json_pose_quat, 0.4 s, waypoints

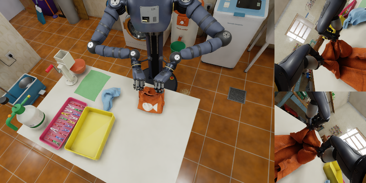R 567 -19 1005, 51 -6 -86, 76 48 42, 0, tips 14 41 123, 22 48 125, 6 45 125, -12 47 122, -28 49 109. L 582 94 1020, 51 -5 -86, -62 67 -41, 0, tips 15 -41 125, 21 -52 126, 5 -50 125, -13 -47 122, -28 -49 109. Base. Camera 1117 149 1879, -51 -18 -84, -15 98 -12
{"right": {"position": [0.567, -0.019, 1.005], "rotation": [0.242, 0.496, 0.827, 0.112], "gripper": 0.000, "thumb": [0.014, 0.041, 0.123], "index": [0.022, 0.048, 0.125], "middle": [0.006, 0.045, 0.125], "ring": [-0.012, 0.047, 0.122], "little": [-0.028, 0.049, 0.109]}, "left": {"position": [0.582, 0.094, 1.020], "rotation": [0.231, -0.383, 0.885, -0.129], "gripper": 0.000, "thumb": [0.015, -0.041, 0.125], "index": [0.021, -0.052, 0.126], "middle": [0.005, -0.050, 0.125], "ring": [-0.013, -0.047, 0.122], "little": [-0.028, -0.049, 0.109]}, "base": [0.000, 0.000, 0.000]}

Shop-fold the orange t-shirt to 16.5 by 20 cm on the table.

{"right": {"position": [0.523, -0.007, 0.965], "rotation": [0.379, 0.456, 0.787, 0.171], "thumb": [0.019, 0.070, 0.108], "index": [0.019, 0.029, 0.115], "middle": [0.005, 0.038, 0.120], "little": [-0.028, 0.050, 0.109]}, "left": {"position": [0.525, 0.106, 0.970], "rotation": [0.359, -0.375, 0.828, -0.211], "thumb": [0.020, -0.077, 0.105], "index": [0.019, -0.029, 0.116], "middle": [0.005, -0.041, 0.120], "little": [-0.027, -0.049, 0.109]}}
